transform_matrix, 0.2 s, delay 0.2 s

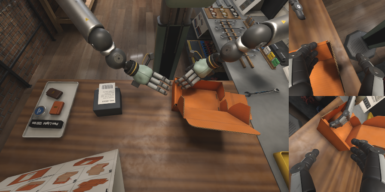R 464 -167 111, 13 78 -62, 68 38 62, 83, tips 0 -57 145, 23 44 146, 0 44 147, -23 45 146. L 384 -31 74, -20 -50 -85, -86 51 -10, 100, tips 0 60 145, 23 -57 147, 0 -57 147, -23 -58 147. Base. Camera 814 -270 612, -52 4 -86, 6 100 2
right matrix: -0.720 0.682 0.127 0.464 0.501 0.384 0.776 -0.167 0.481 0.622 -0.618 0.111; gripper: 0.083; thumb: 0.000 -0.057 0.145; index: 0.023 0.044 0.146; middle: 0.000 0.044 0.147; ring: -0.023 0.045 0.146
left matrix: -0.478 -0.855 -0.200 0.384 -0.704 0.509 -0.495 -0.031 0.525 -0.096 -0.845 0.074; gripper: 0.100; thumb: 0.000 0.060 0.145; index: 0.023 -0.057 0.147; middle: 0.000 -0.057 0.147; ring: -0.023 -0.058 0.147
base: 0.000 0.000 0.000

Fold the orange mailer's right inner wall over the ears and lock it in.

right matrix: -0.862 0.493 0.117 0.473 0.410 0.545 0.731 -0.161 0.297 0.679 -0.672 0.113; gripper: 0.050; thumb: 0.000 -0.040 0.145; index: 0.023 0.025 0.146; middle: 0.000 0.025 0.147; ring: -0.023 0.026 0.146
left matrix: -0.450 -0.865 -0.222 0.383 -0.734 0.500 -0.459 -0.026 0.508 -0.044 -0.860 0.063; gripper: 0.103; index: 0.023 -0.038 0.149; middle: 0.000 -0.060 0.147; ring: -0.023 -0.059 0.147
